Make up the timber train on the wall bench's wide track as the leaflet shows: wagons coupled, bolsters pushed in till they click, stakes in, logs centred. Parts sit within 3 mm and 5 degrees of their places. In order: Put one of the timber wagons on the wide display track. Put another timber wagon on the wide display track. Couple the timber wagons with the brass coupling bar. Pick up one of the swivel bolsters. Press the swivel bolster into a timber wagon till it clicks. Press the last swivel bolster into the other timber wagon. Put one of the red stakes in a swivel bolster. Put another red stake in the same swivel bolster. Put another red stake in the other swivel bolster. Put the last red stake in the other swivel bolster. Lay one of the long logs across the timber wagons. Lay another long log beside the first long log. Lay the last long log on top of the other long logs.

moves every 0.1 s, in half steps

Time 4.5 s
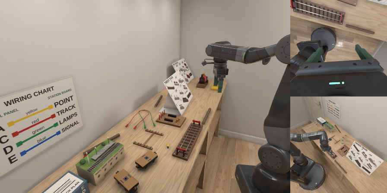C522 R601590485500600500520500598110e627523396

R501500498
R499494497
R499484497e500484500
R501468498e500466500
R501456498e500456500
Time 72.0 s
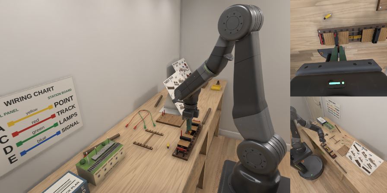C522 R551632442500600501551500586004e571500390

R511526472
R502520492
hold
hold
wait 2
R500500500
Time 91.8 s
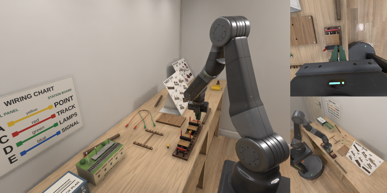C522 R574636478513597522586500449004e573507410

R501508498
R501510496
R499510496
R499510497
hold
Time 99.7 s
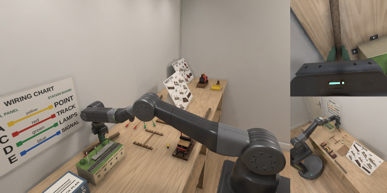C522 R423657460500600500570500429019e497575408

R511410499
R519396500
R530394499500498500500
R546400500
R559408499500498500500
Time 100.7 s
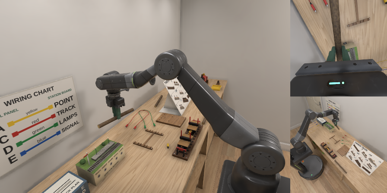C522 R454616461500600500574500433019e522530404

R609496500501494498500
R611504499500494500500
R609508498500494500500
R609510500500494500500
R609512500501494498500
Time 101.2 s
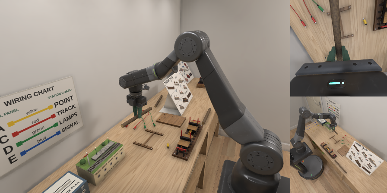C522 R484618461499600500578501437019e540515401

R609512500501494498500
R609512500500494500500
R609512500500496500500
R609512500501496498500
R609512500501494498500
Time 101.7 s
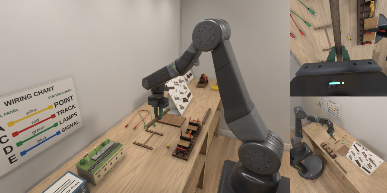C522 R513621461500600500581500441019e555507399

R609512498500494500500
R609512498500494500500
R609512498501494498500
R609516500501494498500
R604520501501494498500
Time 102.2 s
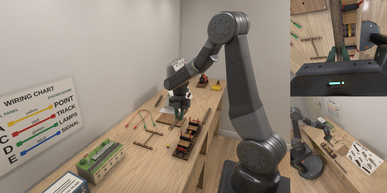C522 R543626461499600500584501446019e568503399

R590530499
R571540499501496498500
R542546498
R516548497
R504542495500500500500
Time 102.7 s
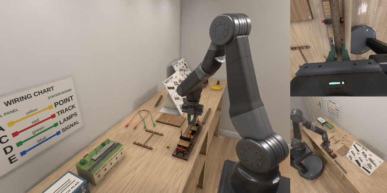C522 R559637461500600500586500449019e570505405

R504532495
R503516497
hold
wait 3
R499498497
hold
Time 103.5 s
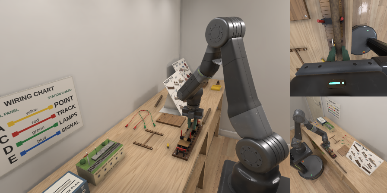C522 R559641461500600500586500449019e568507409

R499498497
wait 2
R501502496
R501506496
R501508496
R501506498
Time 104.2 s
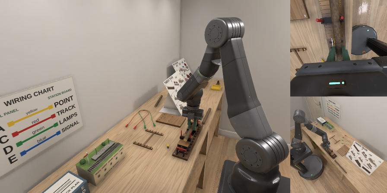C522 R559643461500600500586500449019e568507409

R501502498
hold
hold
R501498498500500500510
hold
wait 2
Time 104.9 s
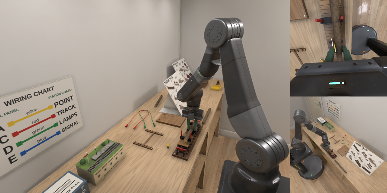C522 R559643461500600500586500449029e568507410

hold
R501500498
R501492498
R501480498
R506460502
R515438507
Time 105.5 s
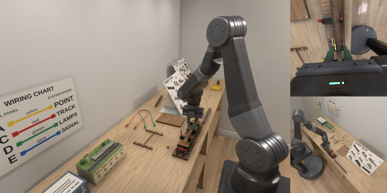C522 R560639461500600500586500449029e570506406

R527426513
R538426518
R536448518
R525480514
R512500508
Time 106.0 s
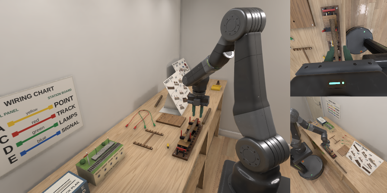C522 R568624465500600500586500449029e578501399

hold
hold
R501498498
hold
B500497500
B500488500
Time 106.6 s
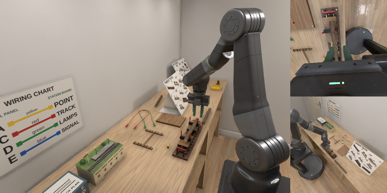C522 R569624467500600500586500449029e578502400

B500475500
B500463500
B500453500
B500445500
B500440500
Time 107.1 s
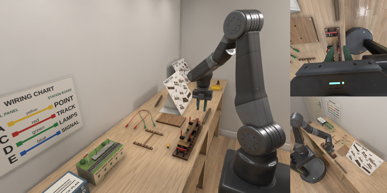C522 R581624487500600500586500449029e589502418

B500437500
B500438500
B500441500
B500446500
B500454500
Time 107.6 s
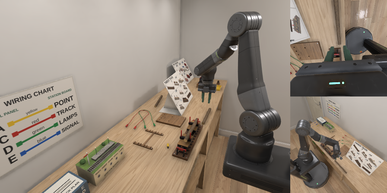C522 R598624515500600500586500449029e606502446

B500465500
B500477500
B500489500
hold
hold
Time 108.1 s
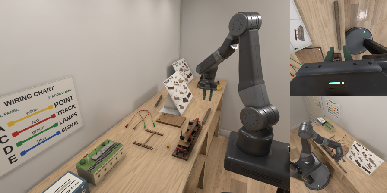C522 R602624522500600500586500449029e611501455

hold
hold
hold
hold
R501512498500500500506
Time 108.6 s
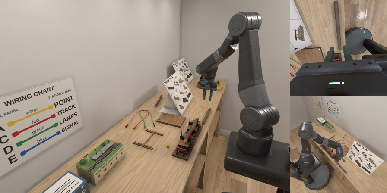C522 R602624522500600500586500449029e611502456

R501530498
R501558498
R501580498
R500590500
R500586500
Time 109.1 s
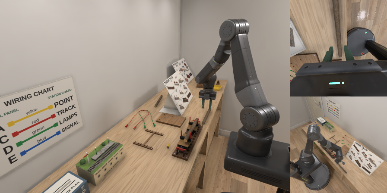C522 R602644522500600500586500449035e606508468

R501564498
R501538496
R501516496
R501504498
hold
hold
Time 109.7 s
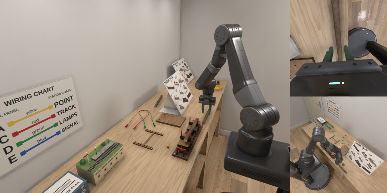C522 R603652522500600500586500449035e603513476

R507506511
R516514524
R522526532
R522534532
R515536519
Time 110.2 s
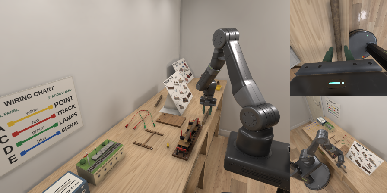C522 R607658529500600500586500449035e604518484

R505528506
R501514498
hold
hold
R501498498500500500464
hold
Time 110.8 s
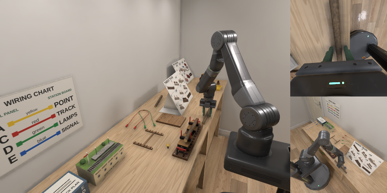C522 R607661530500600500586500449035e604520487

hold
hold
hold
hold
R499482497
R499460496
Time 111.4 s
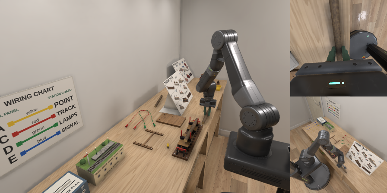C522 R607659530500600500586500449019e604519486

R496432492
R491410487499500497500
R482402471496500492500
R469406457493500489500
R458424441492500485500
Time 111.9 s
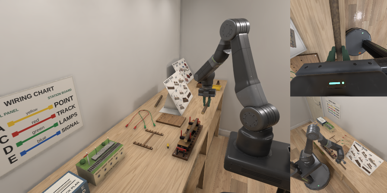C522 R602635523506600497586493449019e606507467

R447442429489500482500
R439464418488500479500
R437480413486500479500
R435490411486500479500
R433496412486500479500
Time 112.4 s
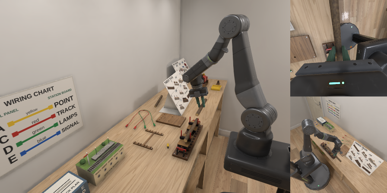C522 R585628500526596486582471451019e599503453

R433500412484500476500
R433500412484502476500
R434498410486502479500
R434498410486500479500
R434500410486500479500
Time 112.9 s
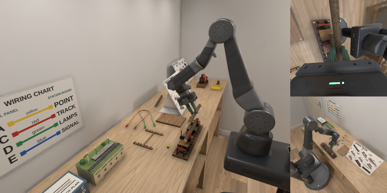C522 R567627476546585474573448456019e584507448

R436506415486500479500
R447522429486502483500
R462540448490502486500
R479548473491502489500
R490548493491500489500
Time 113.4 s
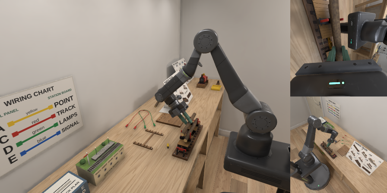C522 R556635463558574466564433462019e566516446

R497540501493500489500
R499528502495500490500
R500514500
R500504500498500499500
hold
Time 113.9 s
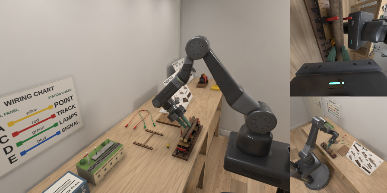C522 R555641463562570463560428465019e558523450

hold
R501504503
R501508503
R502508501
R502506501
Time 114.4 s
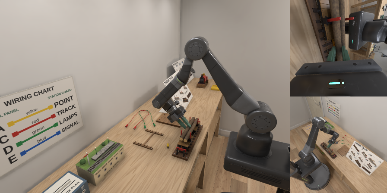C522 R555642464562570463560428465019e557524450

hold
hold
hold
R503498499500502500510
hold
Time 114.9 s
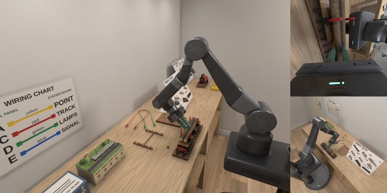C522 R555643464561570463560428464019e557524451

R501500498500500500500
R501500498
hold
hold
R497492503
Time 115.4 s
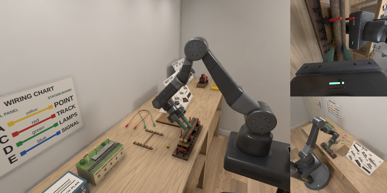C522 R555643464562570463560428464029e557525451

R487482509
R472476523504498501506
R455472545507494504500
R443478568512490508500
R441494582518486510500
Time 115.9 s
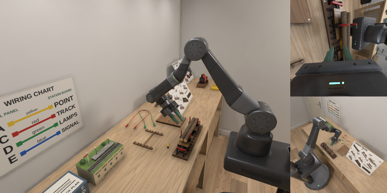C522 R544637476560574471565433463035e557525452

R441506589522484511500
R440510592523484513500
R441510595525484514500
R442510593525484514500
R440510592525484514500
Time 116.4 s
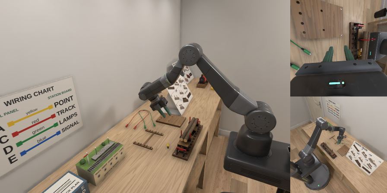C522 R527639501553585497577450461035e552532457

R440510592525484514500
R439510594525486514500
R441510595525486514500
R446510599525486514500
R452510600525488514500
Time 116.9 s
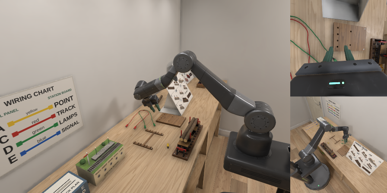C522 R511642527542588523587469462035e547541463

R460512603525490514500
R467514605523490513500
R478514606521490513500
R490516608521492513500
R503518606519492512500
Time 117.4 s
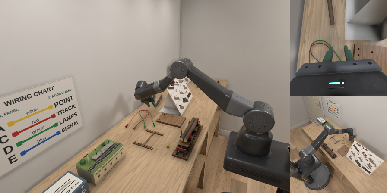C522 R504646556529586542592486464035e546552474

R514518605515494511500
R524518599514496509500
R530518591512496508500
R533518582510496507500
R535516578509496505500
